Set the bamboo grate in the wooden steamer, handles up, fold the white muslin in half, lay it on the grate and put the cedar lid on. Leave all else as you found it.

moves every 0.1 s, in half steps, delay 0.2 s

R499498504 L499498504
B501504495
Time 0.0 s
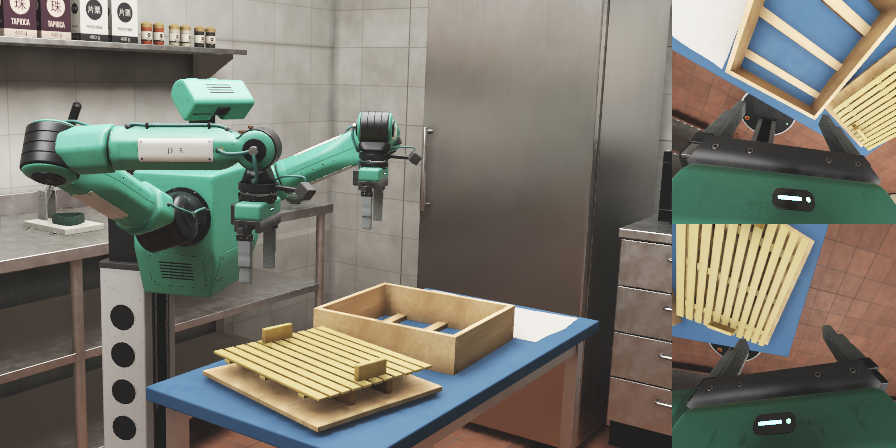C509 R468582613500600500477501403110e375532625 L522579727500600500477500403110e527535819

B505514484
R499496504 L499498504 B511528469
B516540456
B519548446
B521552441
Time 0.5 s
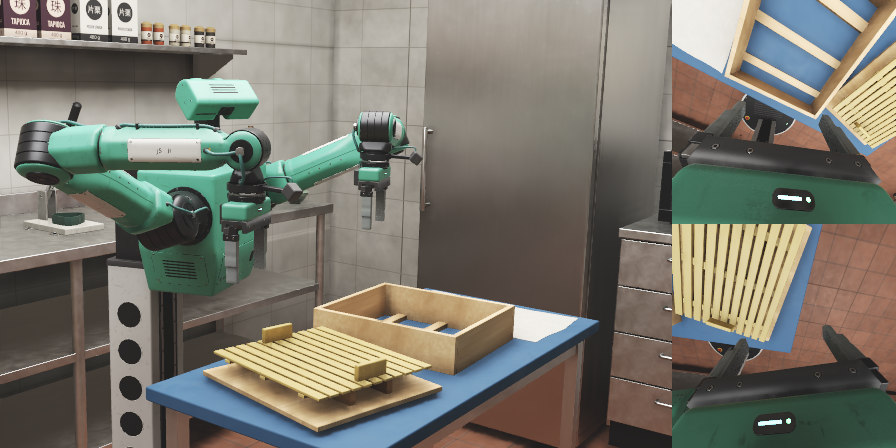C509 R461582616500600501470501405110e372532632 L523579726500600500470500405110e533535818

B522553440
B520548445
B517542452
B512531464
B507518479
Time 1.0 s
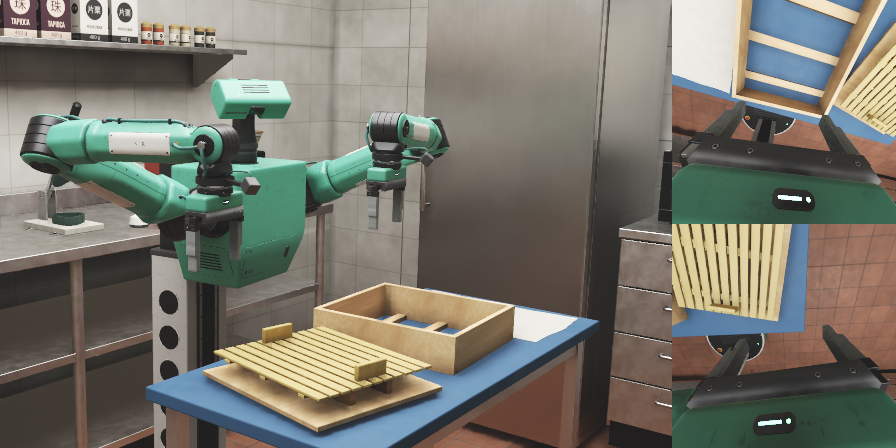C509 R445582632500600500449501414110e360532671 L530579725500600500449500414110e562535811

hold
hold
hold
hold
hold
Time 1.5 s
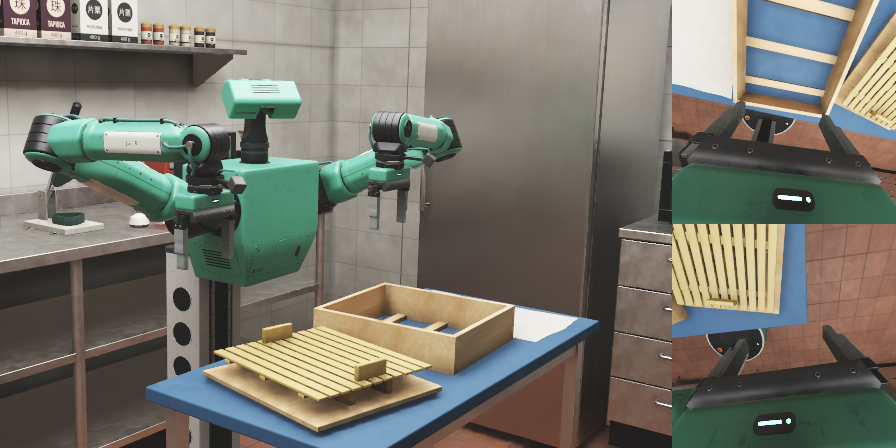C509 R441582634501600501446501416110e358532677 L530579724500600500446500416110e566535809

hold
hold
hold
hold
hold
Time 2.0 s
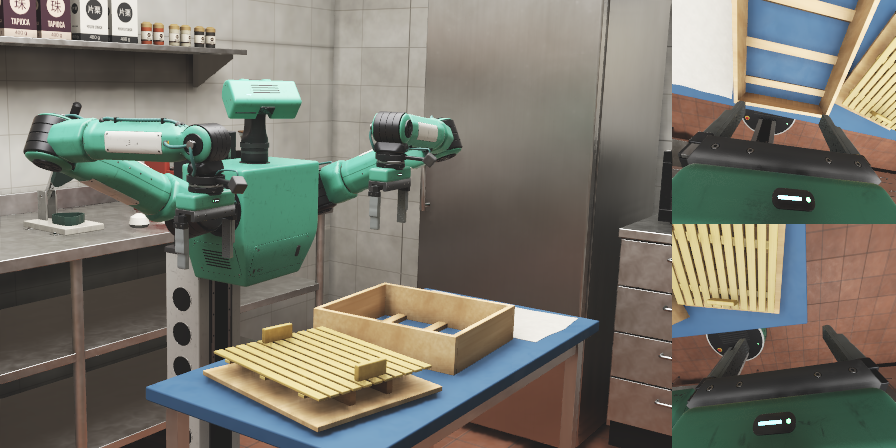C509 R442582635500600500446501416110e359532677 L531579724500600500446500416110e566535809

hold
R499502504500498500500
R498510506501494498500
R498520506504490495500e490536486
R501530509505484493500e487556478
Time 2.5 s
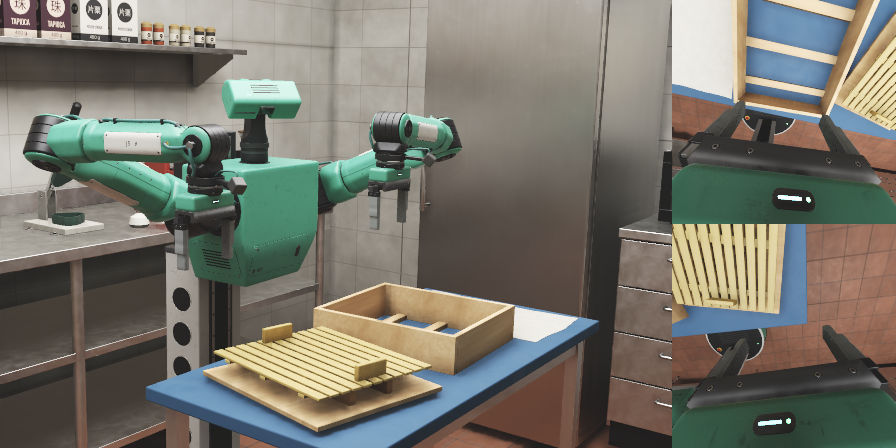C509 R442583635501600501448501415110e358533677 L531579725500600500446500416110e566535809

R508538514505478491500e488566474
R515544516504474489500e494574472
R528548521504468489500e500586466
R541550528504462489500e511596459
R554548533502458488500e523596457
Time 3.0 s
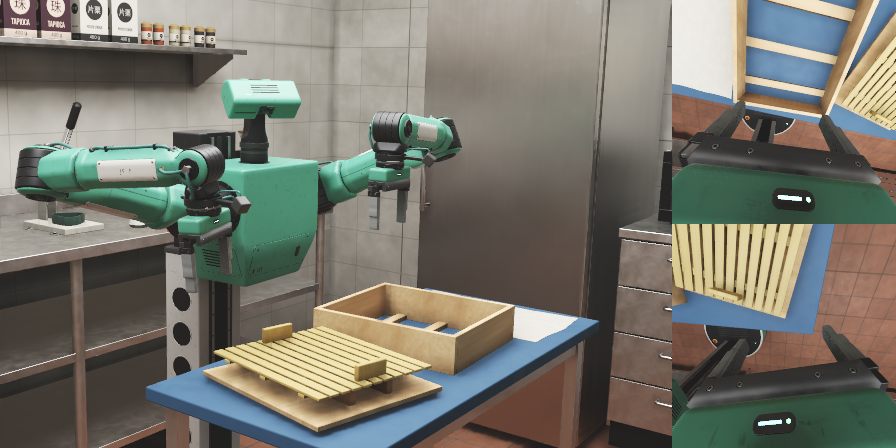C509 R445595638509599507468509406110e355552670 L530579724500600500446500416110e566535809

R566542540499454485500e536596456
R577532546497450486500e549592455
R585522552492448486500e565584454
R586514554490450486500e570568456
R584502555490450488500e577550461
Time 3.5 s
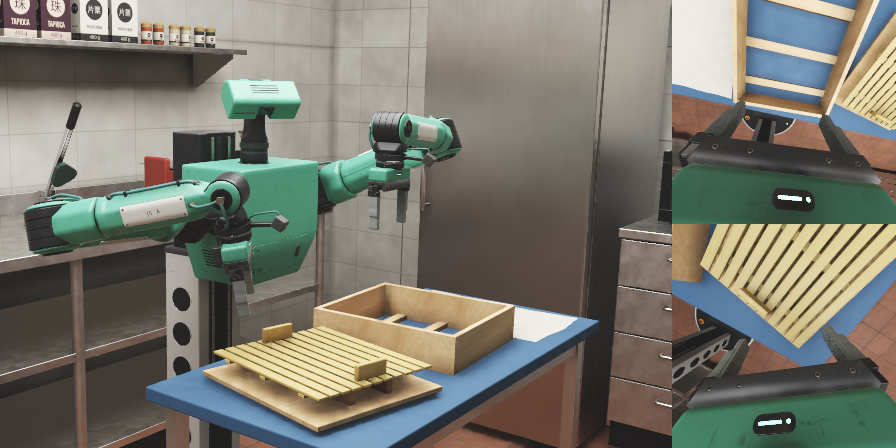C509 R464606649517598511515509401110e366576659 L531579724500600500446500416110e566535809

R580494558487452489500e577540465
R573488556487456489500e577530472
R563486549486462491500e569520477
R548486542488470493500e556510483
R537488533489476494500e547504488
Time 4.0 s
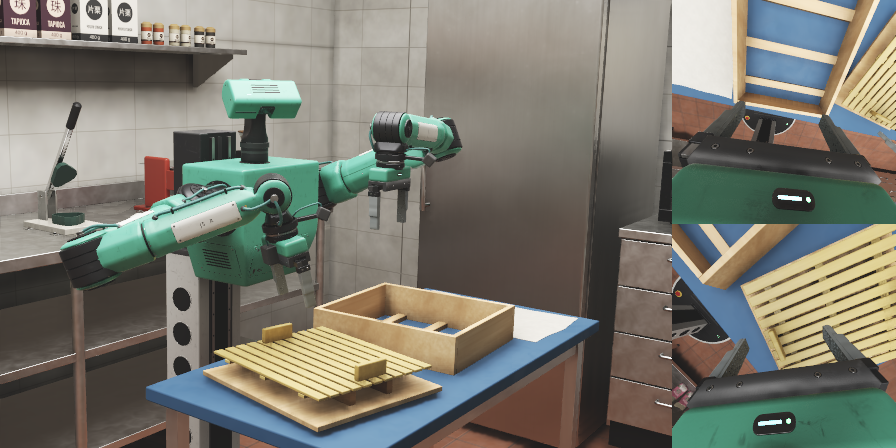C509 R485605663523597509555494417110e387586650 L531579724500600500446500416110e566535809

R523490524493484495500
R511494515
hold
R499498502500500500500
hold
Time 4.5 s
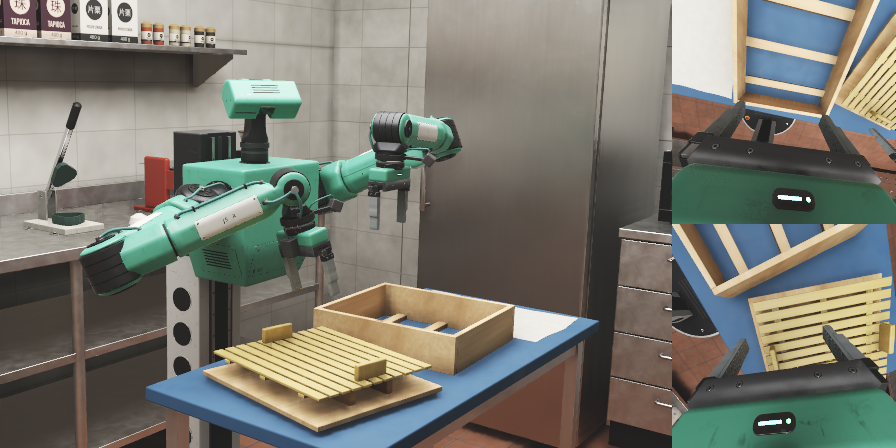C509 R491603668525597506565488425110e394587648 L531579724500600500446500416110e566535809

hold
hold
hold
R498496506
hold
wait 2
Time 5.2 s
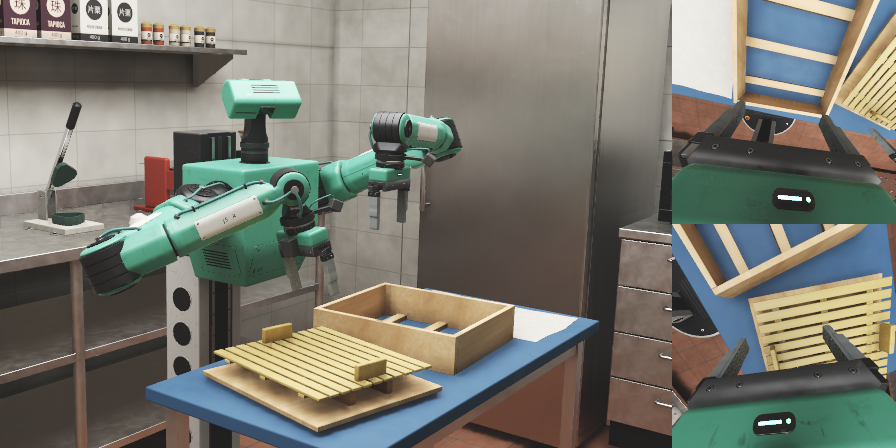C509 R491603668525597507565488425110e394587648 L531579724500600500446500416110e566535809

R482498497499500504481 L506492524500498500500
R463498490496500509460 L516486549500496500500
R450500485497500514460 L522480571500494500500
R442506482496500516465 L528476583500492500500
R446524484495500519500 L531474587500492500500
R453540484493500525500 L530474589500492500500e519492586
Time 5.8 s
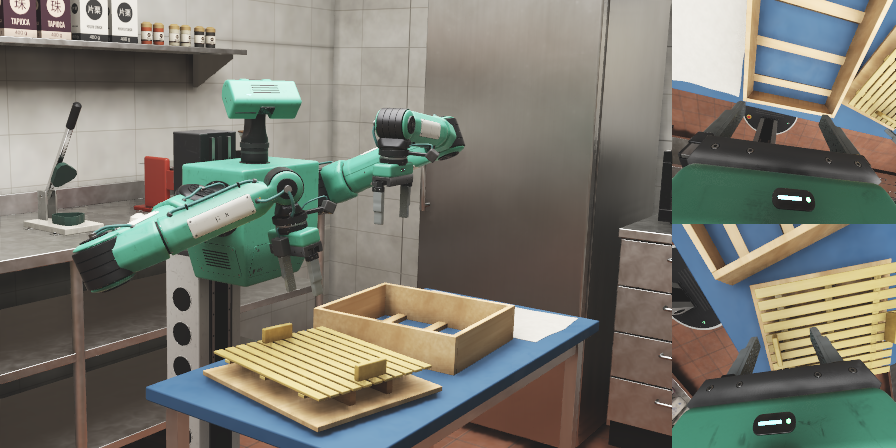C509 R482604665518598505566492425057e387585650 L534576736500600500449500414110e571534822

R468542490494500521500 L530474589500492500500
R482536495496500516500 L530474590500492500500
R493518502 L530474590502490501500
R499504504 L530474584502492501500
L523478569500494500500e500502566
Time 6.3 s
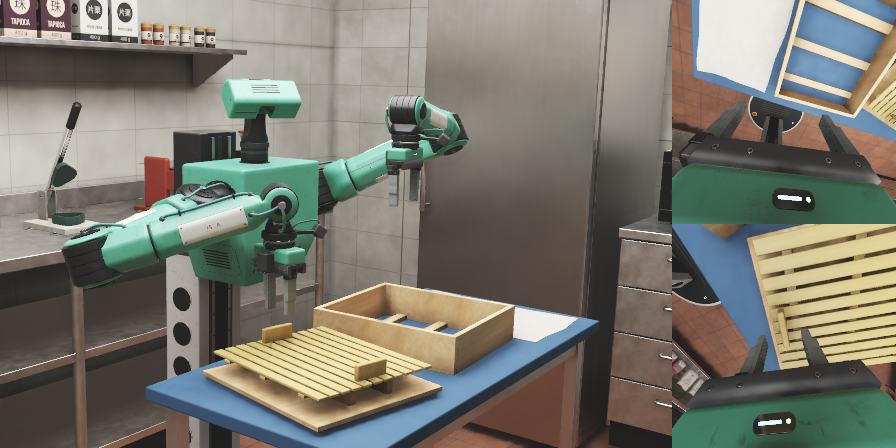C509 R473613662500600500567500426050e385585651 L543569760500600499456499410110e575534847

L516484553501494498500e496498550
L508492531
hold
hold
hold
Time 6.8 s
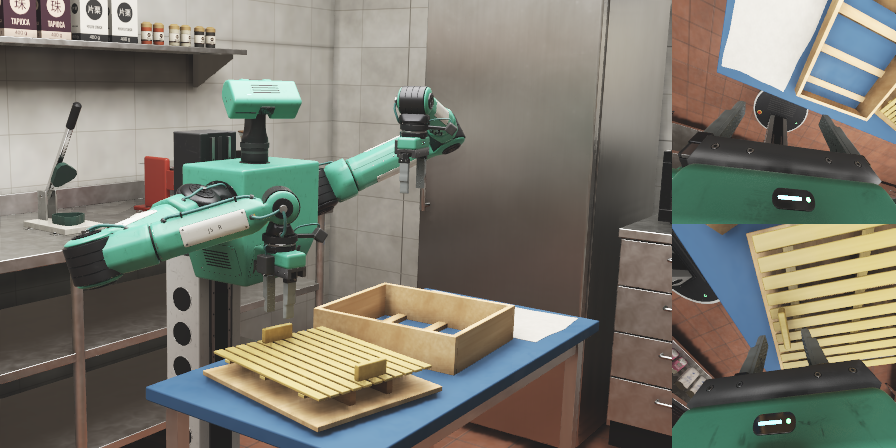C509 R473614662500600500567500426050e385585651 L548565774500600500460500408110e575535859

hold
hold
L500498504
L500496506
hold
hold
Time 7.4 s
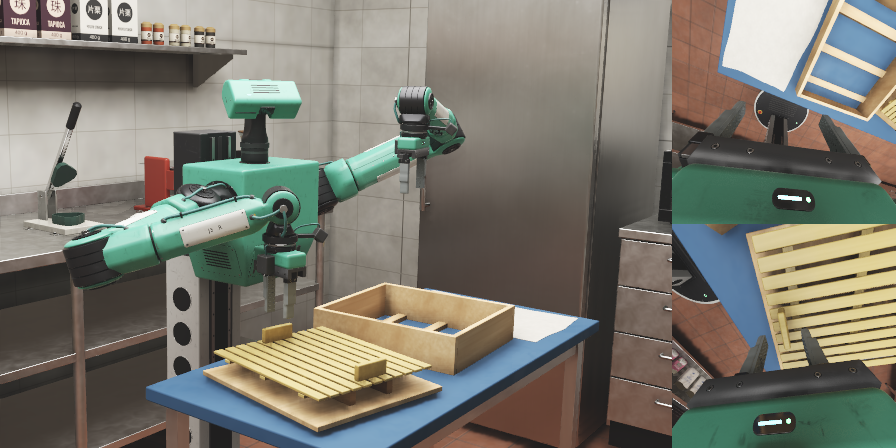C509 R473614662500600500567500426050e385585651 L548565774500600500460500408110e575534859

hold
R498512499500500500492
R497528497501500498486
R498538499
R499540502500500500496
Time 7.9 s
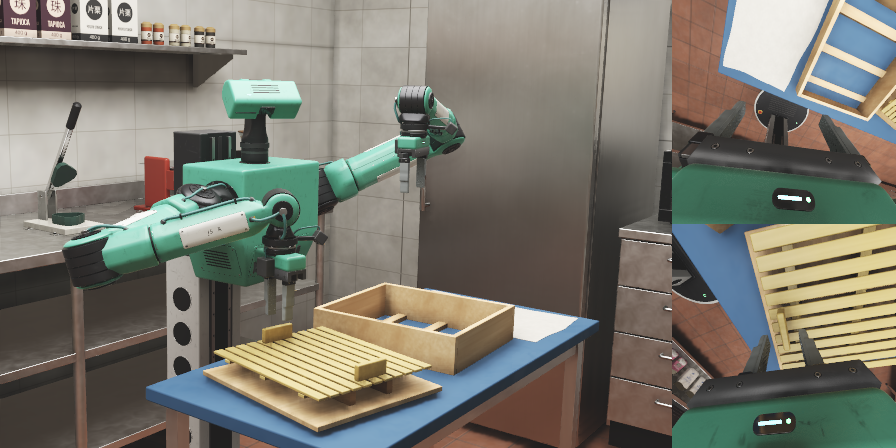C509 R473617661501600501567500426036e383586651 L548565774500600500460500408110e575534859

R499538502
R499530502
R499514504
R499504504
hold
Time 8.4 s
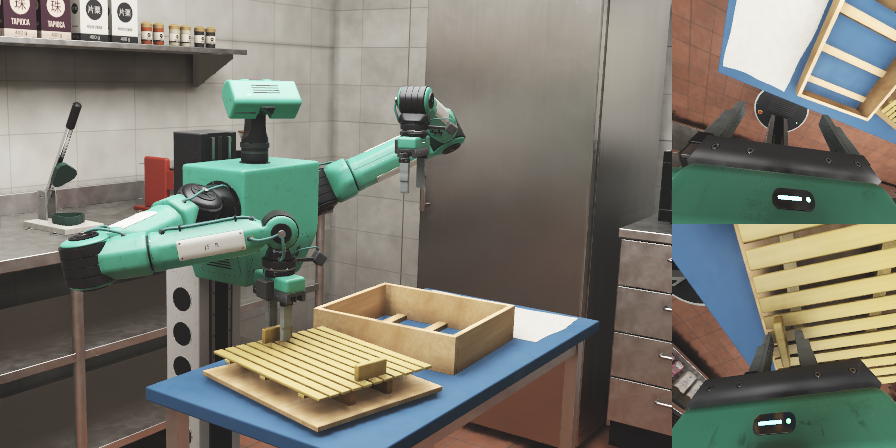C509 R473626661501600501567500426032e382587652 L548565774500600500460500408110e575534859

R499498502500500500468
hold
hold
hold
hold
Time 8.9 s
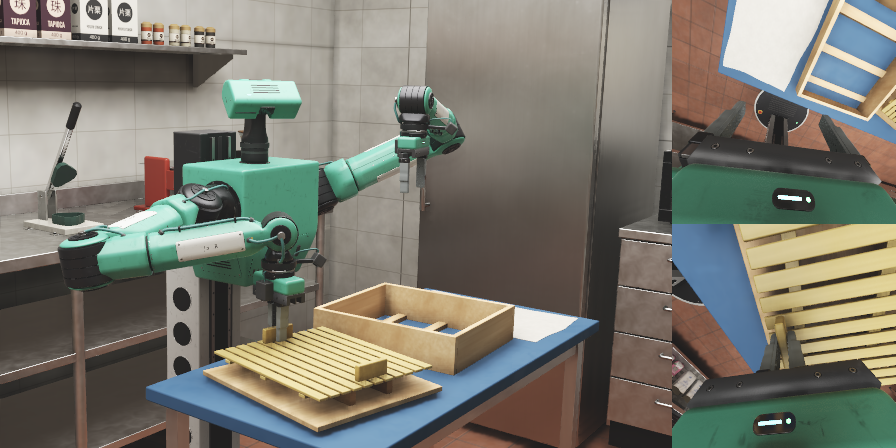C509 R473626661501600501567500425011e381587652 L548565774500600500460500408110e575534859

hold
R501476503
R500452504
R505428510
R514414520497498497500
R532430544497494497500e563502481
R546460569496490499500e574498479
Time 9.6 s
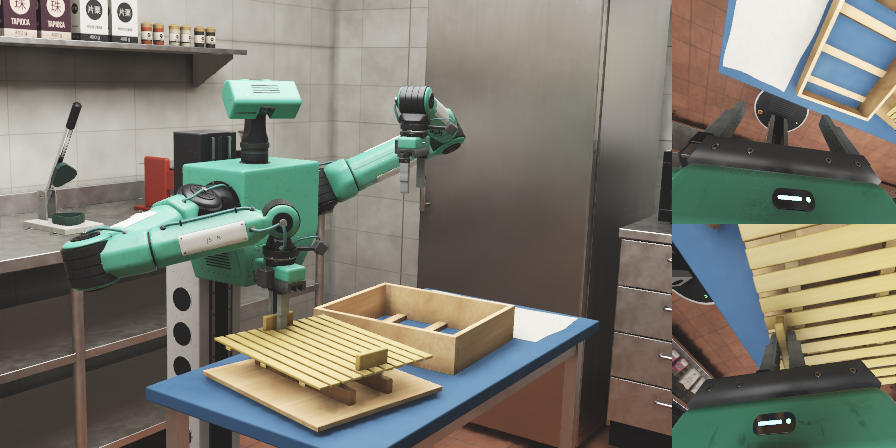C509 R474615662500600502567502426012e387586650 L548565774501600500460500408110e575534859

R554480583498488499500e584488481
R556492583499490497500e577474484
R555496585499490497500e582466488
R553496585497490497500e586466492 Le501500498
R555496585497490497500e593464497
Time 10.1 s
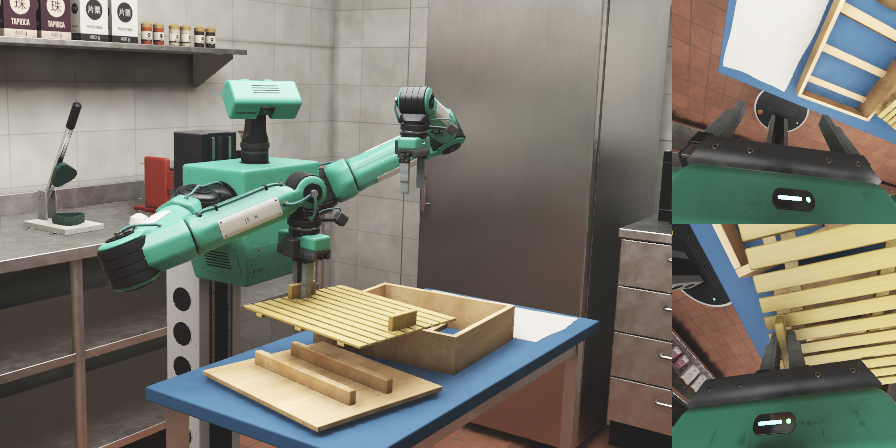C509 R487608682499600502573502431012e410581645 L548565774500600500460500408110e575534859

R555496585499490497500e599472504 Le501500498
R555496585499490497500e600482508
R556498583499490497500e602472518
R554498583497490497500e600468523
R552500582497490497500e597482526
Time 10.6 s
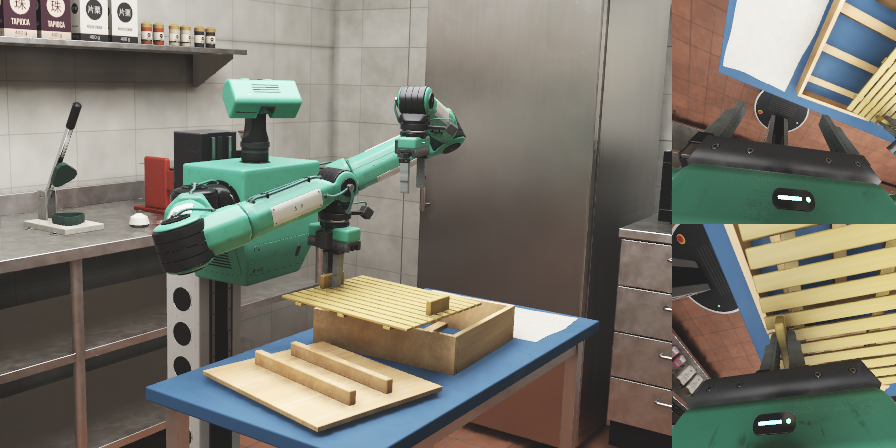C509 R500608703499600501579502438012e431575646 L548565774500600500460500408110e575534859

R550504577499492497500e593494531
R545512568499496497500e580504531
R535516554499498497500e564504529
R524514539
R511508521
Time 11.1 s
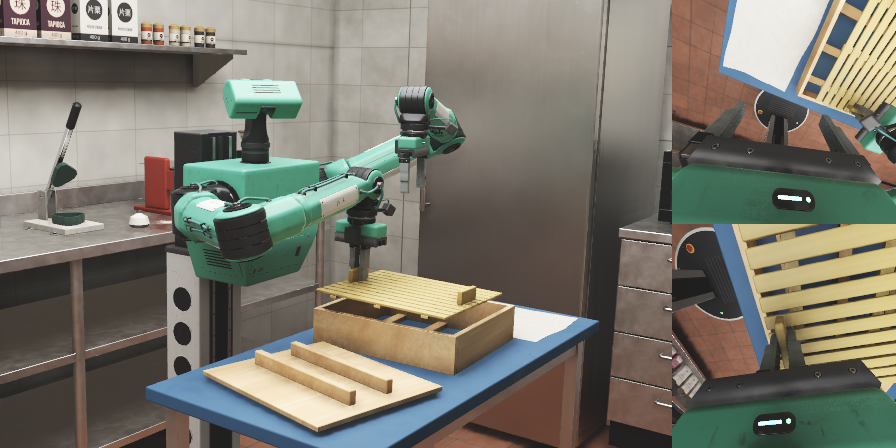C509 R516610725498600500583502444012e461571655 L548565774500600500460500408110e575534859

hold
hold
R498496499498500495500
hold
hold
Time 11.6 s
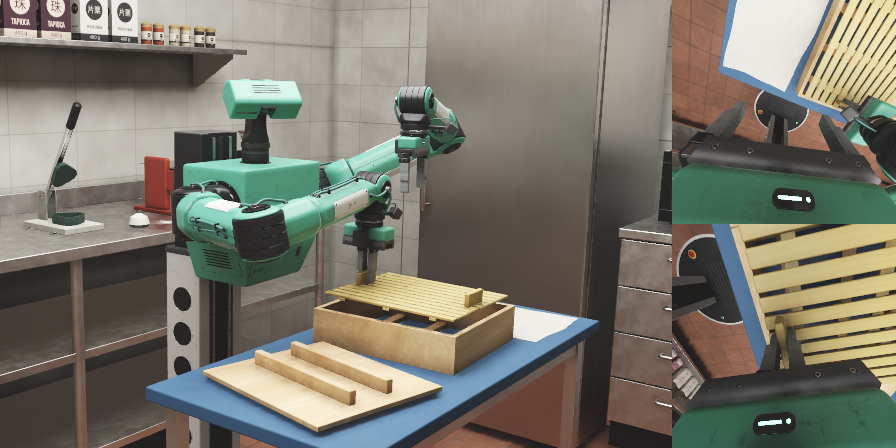C509 R518612729498600501583502445012e463572657 L548565774500600500460500408110e575534859

hold
hold
R499496497
hold
hold
hold
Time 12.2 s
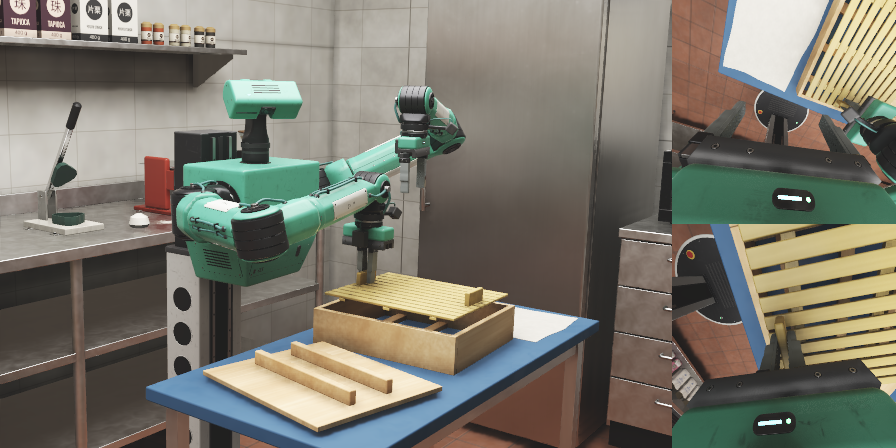C509 R518612729499600500583501445012e463572657 L548565774500600500460500408110e575534859

R496506500498500495500
R493518502500500494500
R495524502
R497528501
R498534499
R498540499
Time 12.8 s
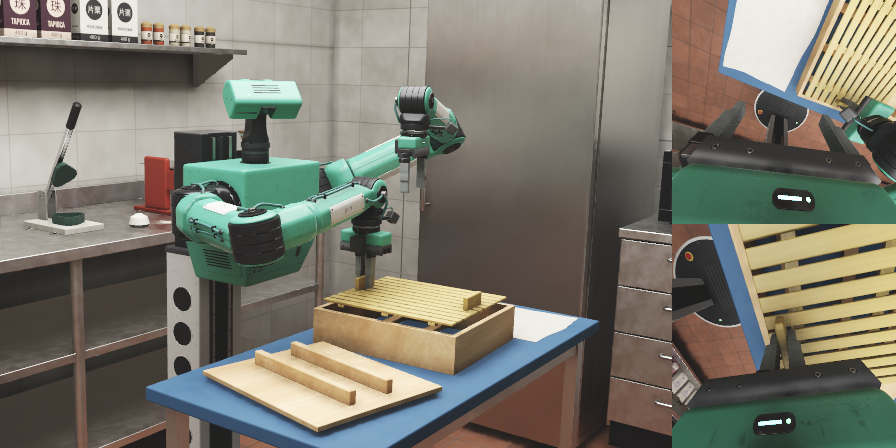C509 R518617729501600501583500445012e462575656 L548565774500600500460500408110e575534859

R497544501
R497542501
R497538501
R498530499
R498524499
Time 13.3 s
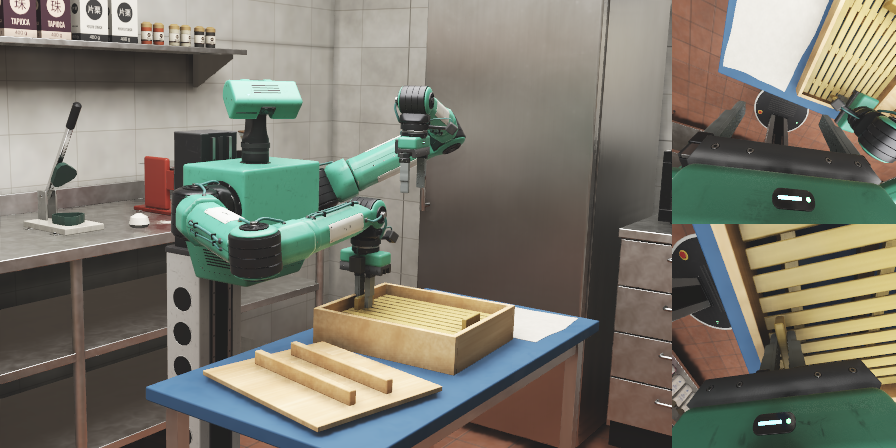C509 R518628729500600501583500445012e461581656 L548565774500600500460500408110e575534859

R499518502
R499508502
hold
hold
R497496501
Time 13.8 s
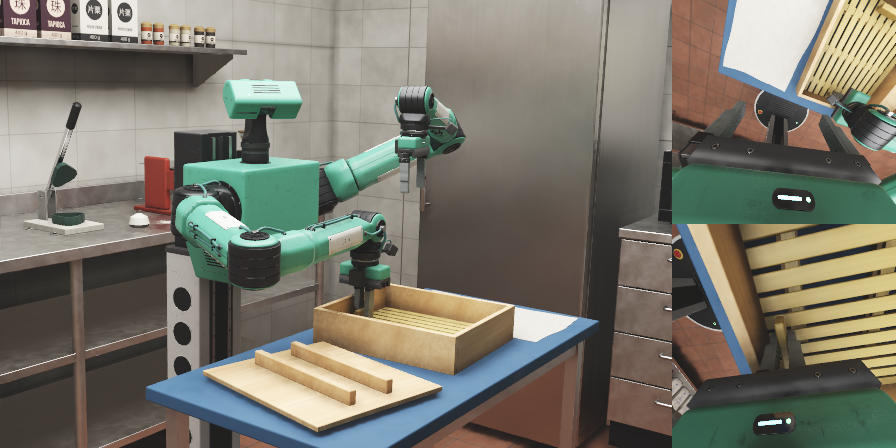C509 R517635729501600501583500444012e461585656 L548565774500600500460500408110e575534859

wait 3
R500498500500500500510
R500498500500500500505
hold
hold
R497492501 L505506504500496500494
R500474500 L524520509500486500500
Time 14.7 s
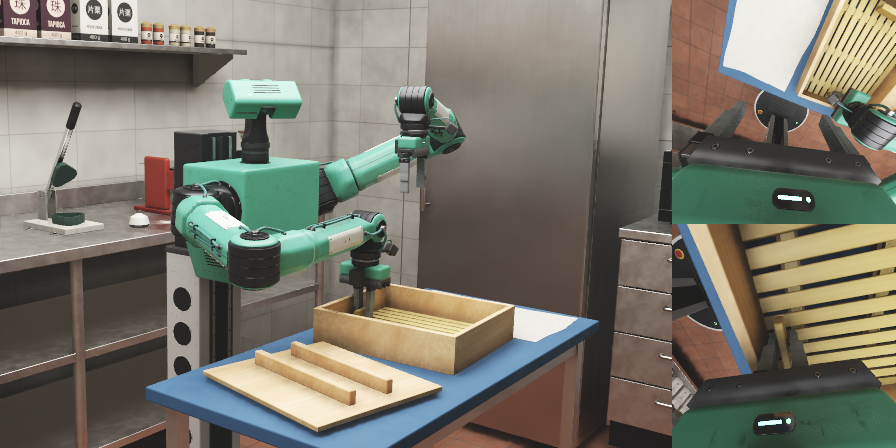C509 R518635729500600501583500444017e461585656 L548565774500600500460500408110e575534859

R503454499 L544534514500476500492
R508438497 L555546519500468500500
R515426495 L561550521500466500492
R529420496 L562552522500466500500
R548432503500500500507 L561552521498464499492e504530534
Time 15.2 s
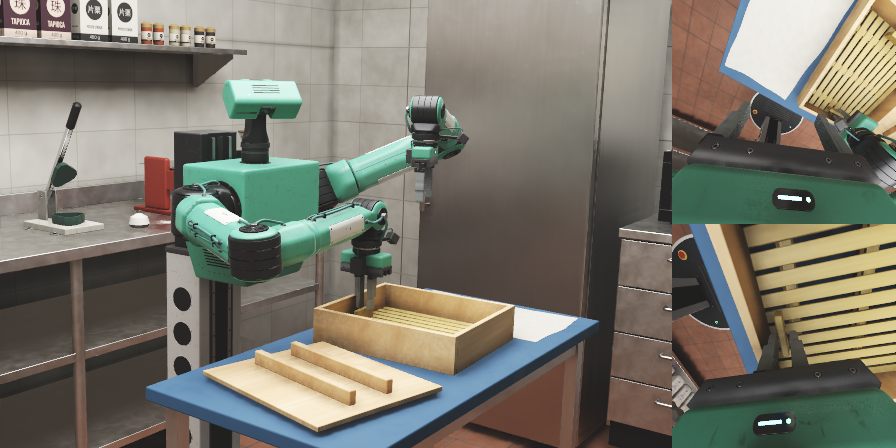C509 R519624728501600501583500444017e462578656 L558574777500600500480500402088e577541866

R570462518500502500500 L562552522498464499500e502528533
R584486532498504499513 L563550520500464500492e503528527
R589500536498504499500 L563552520500464500500e503528520
R589502536500504500505 L563552520501464498492e503528520
R586504537 L559550520501466498500e503524516
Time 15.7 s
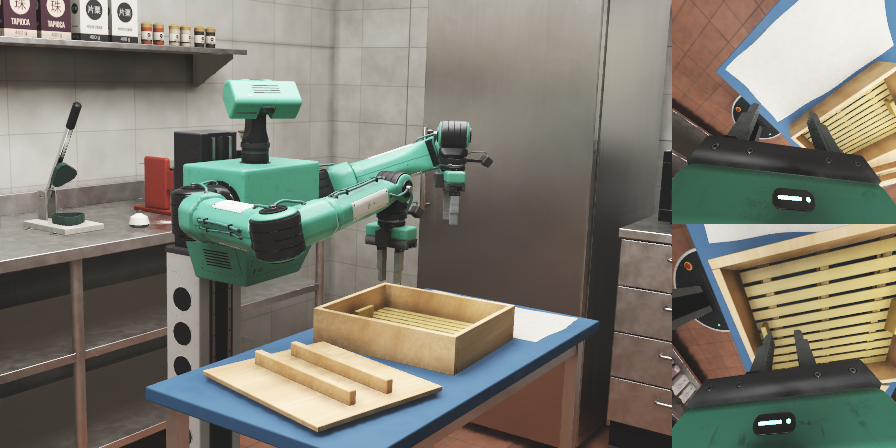C509 R537612732500600501582500443030e478572666 L576589783499600500514500401072e578549875

R585504536499504497506 L559550520501466498492
R583506536 L561550519498464499500
R582510533499504497503e555494564 L561550519498464499493
R576520531498504499500 L559550518501466498500
R561526525498504499500 L556550517501466498495
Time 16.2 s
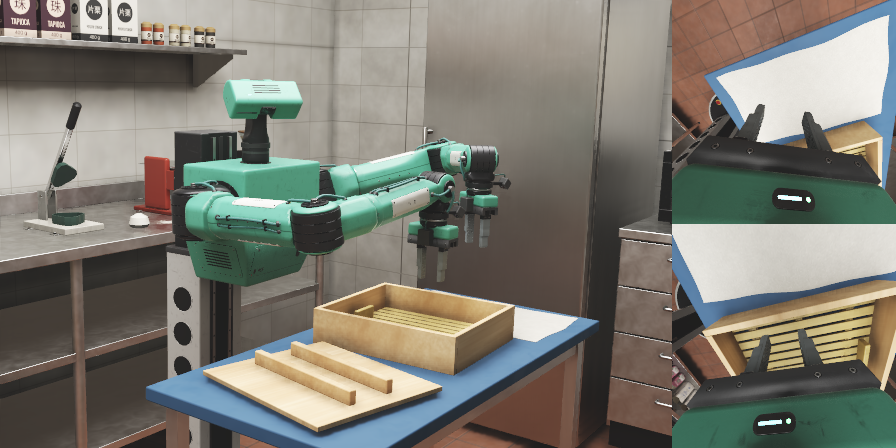C509 R562614743500600501580501440044e495571683 L594604789499600500547500412049e578557880

R541534516 L552550515501464498500
R521528508 L544548513500466500500
R506514502501502498500 L533544508498470499500
R498504499 L519530505499478497500e503510499
L507514505501490498500e502500494
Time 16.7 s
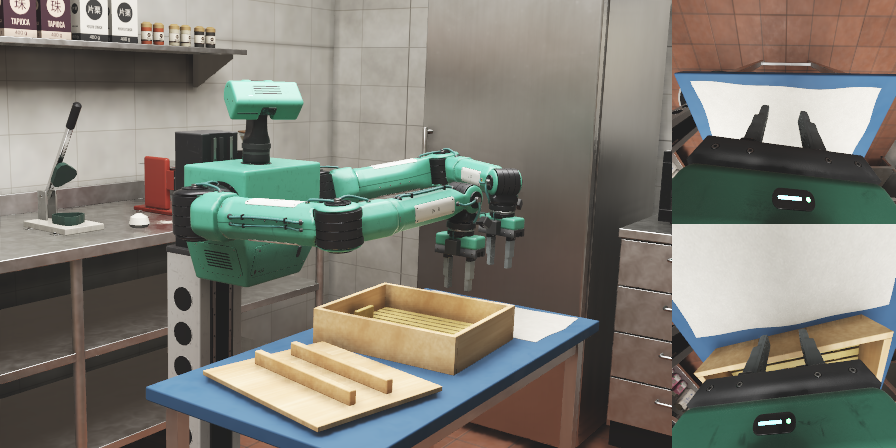C509 R575621748499600500579500438044e501574692 L610619793499600500574501432044e579563881

hold
hold
hold
hold
hold
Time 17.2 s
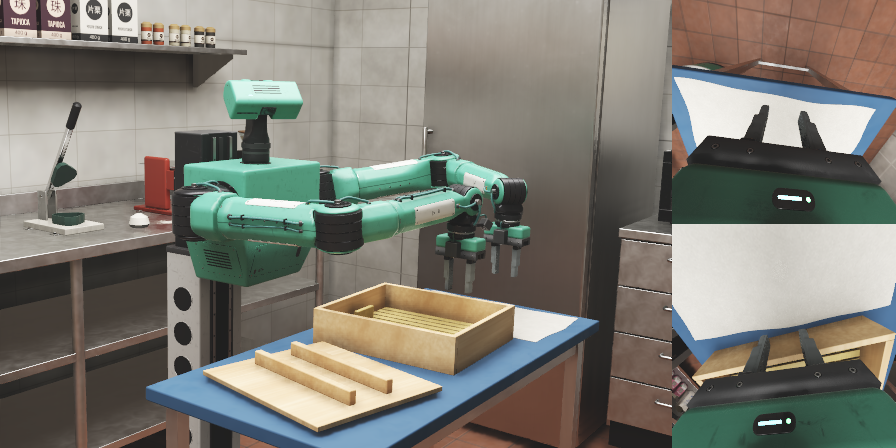C509 R575621748500600500578500438044e501574692 L611622794500600500578500438044e579563881

L495496496
R496498500 L496496494
L495496496
R496498499
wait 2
R498516499 L495514496
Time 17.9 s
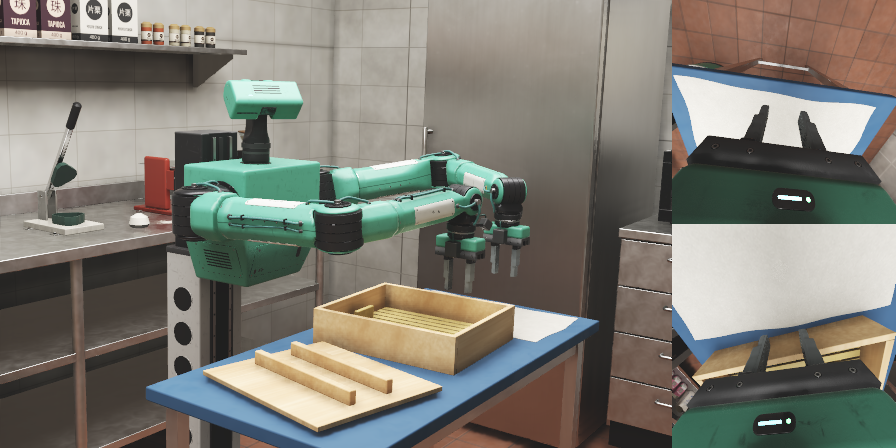C509 R574621748500600500578500438044e501574691 L611622794500600500578500437044e579563881

R498534499500500500496 L492534493500500500496
R499554497 L490556492
R498566499 L488566491
R498564499 L490562492
R498552499e502524505 L493550495
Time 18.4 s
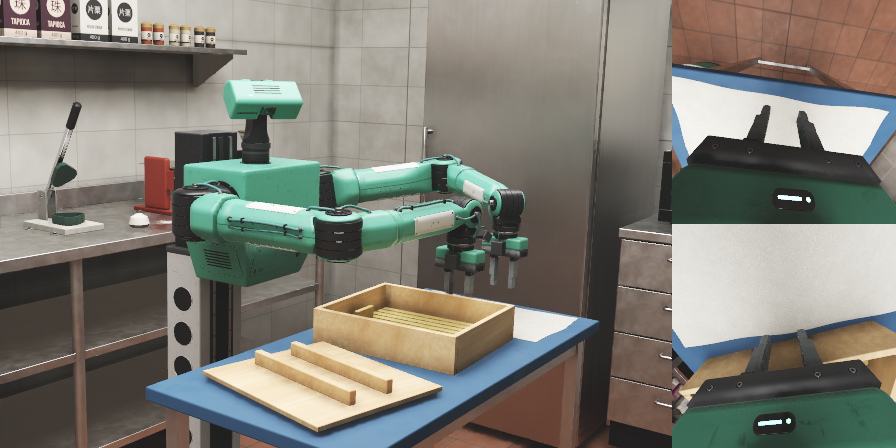C509 R575632748499600500578501438040e501581691 L610633792500600500578500438040e580567879

R497532501 L496532499
R496516500 L496516500
L496506500
R496502499
L498500499
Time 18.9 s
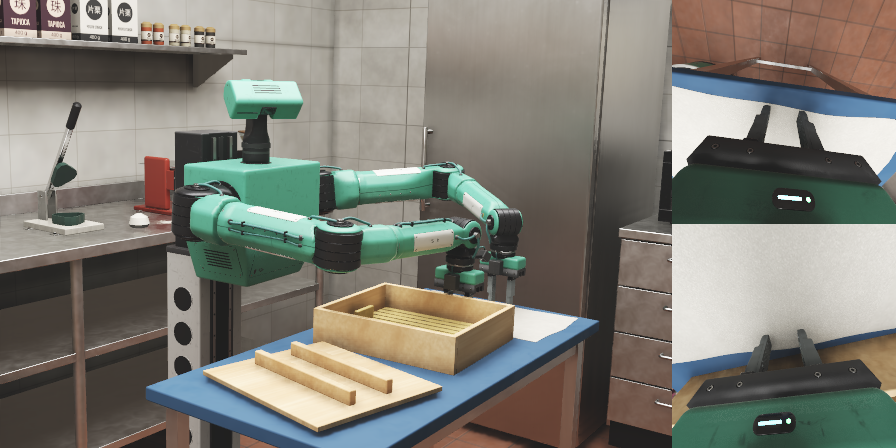C509 R575641748499600500578500438039e501584692 L609642791500600500578500438040e581570878

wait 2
L498502499
hold
R498504499
R496504499500500500490 L498504499500500500490
R496504500 L496504500
R496502500498500499490 L495504502500500500490
R498504499498500499490 L497504501500500500490
R499504497500500500490 L500504500500500500490
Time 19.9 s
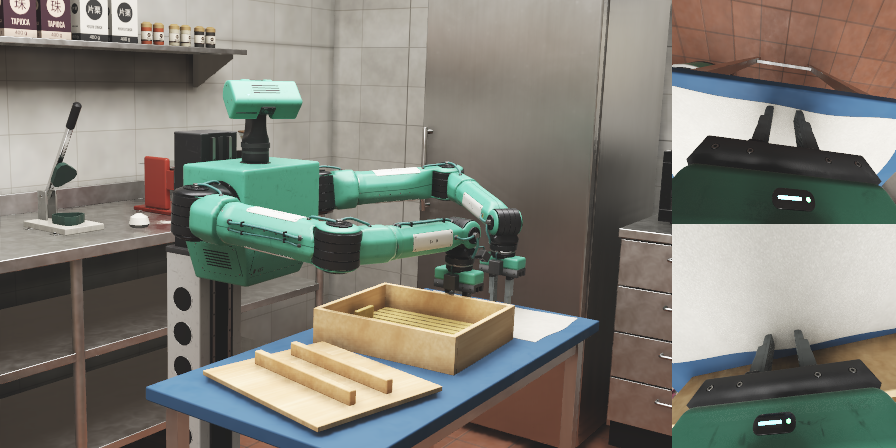C509 R574641748500600500578501438026e501585692 L609642792500600500578500437024e581571879

R501502496500500500490 L501504498500500500490
R502504494501500498492 L501504496500500500492
R502504494501500498494 L501502496500500500494
hold
R499502497 L498504499
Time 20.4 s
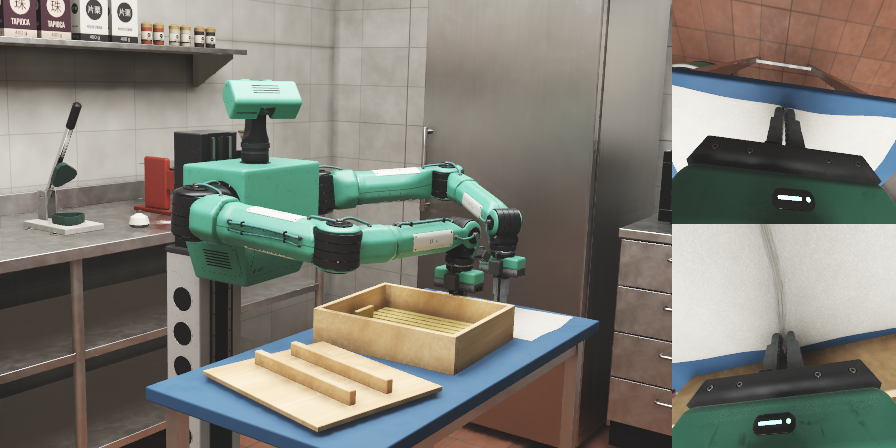C509 R575641748500600501578500438003e501585691 L609642791500600500578500438003e581571878

hold
L497504501
R498502499
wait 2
R499476497 L498476499
R499446497 L498446499
R496416499 L496416500500500500495
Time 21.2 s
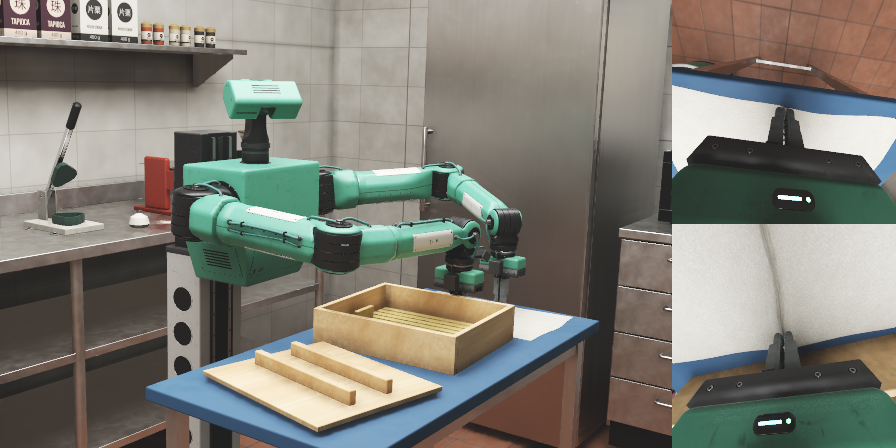C509 R575639748500600500578500438003e501584691 L609640791500600500578500438003e581570878

R494398500 L496398500
R496392500e505440508 L496392500e496456494
R497394501e506438513 L497394501
R498394499e505444515 L498394499
R498396499e503444516 L498394499
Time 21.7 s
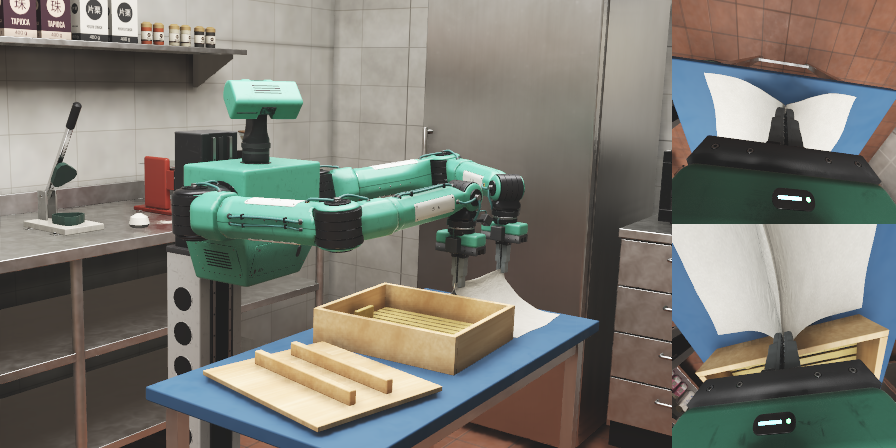C509 R575612748500600500578500438003e501570692 L609614792500600500578500438002e579560880

R498394499e503440520 L496392499
R496394499e498426523 L496392499
R491392496e490420520 L493392497
R482396491e482416514 L481398493
R461416474e462422488 L457418477501498498500
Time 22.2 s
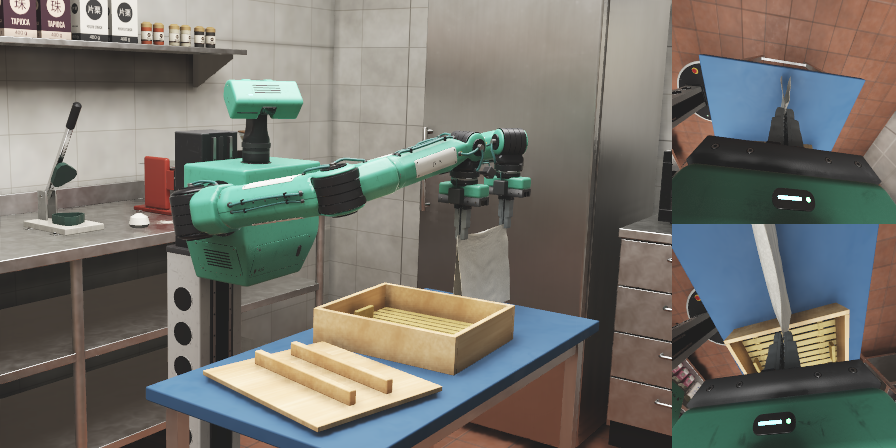C509 R574583748500600500579500438003e500550696 L609584791500600500578500438002e577549876

R435438458500498500500e445440458 L431440461
R417466447e439470436 L413464452502498501500
R412486443500498500500e437492429 L407484447500496500500
R414496446500496500500e431490433 L408496450500496500500
R413496448e423482439 L407496452499496502500
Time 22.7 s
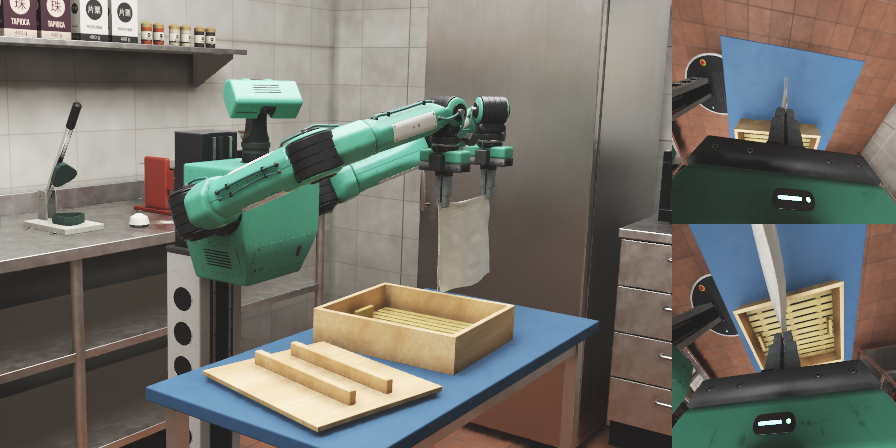C509 R557569736501600500579500439003e484537683 L591570781501600500579500439002e576540869

R411494447499496502500e422490440 L403494450
R412494445e426504442 L404494449500496500500
R414496446501498503500e426512446 L407496447
R412496445502496501500e421516449 L405496447500498500500
R412494445500496500500e420518452 L406494449500496500500
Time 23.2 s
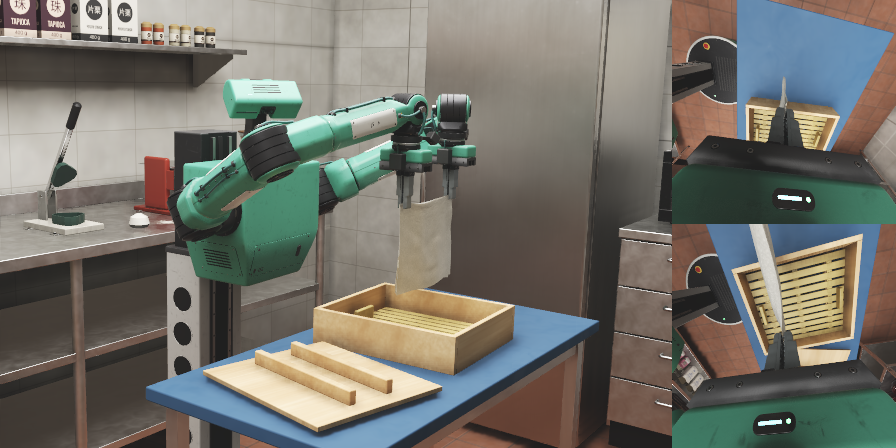C509 R536568723500600500581500442003e466534670 L568569768500600500581500442002e575534860

R411492447e418514458 L405494451
R415498448499496502500e406500466 L407500452497496501500
R420510452e408504471 L416510455
R442532467e435522475 L441532469
R467554481e465532480 L466554483
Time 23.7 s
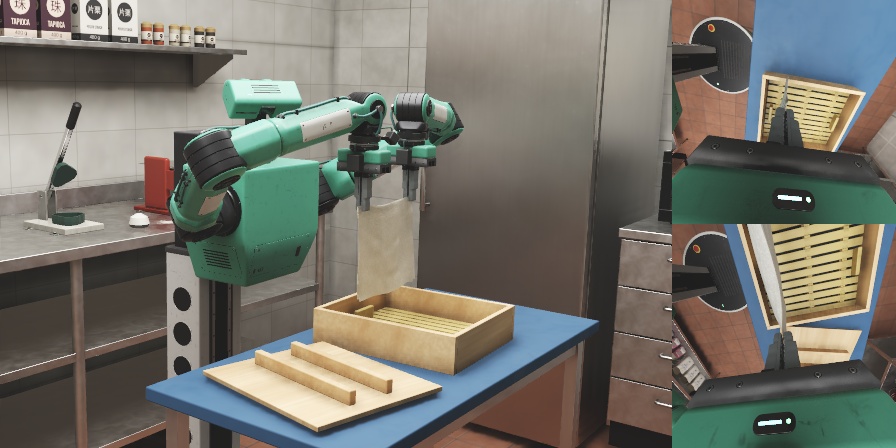C509 R510569707500600500583500444003e436537656 L540569753500600500583500445002e570526839

R488558493499498502500e484530485 L487558495499498502500
R497548501 L497548501
R500524504500500500500 L500526504500500500500
hold
hold
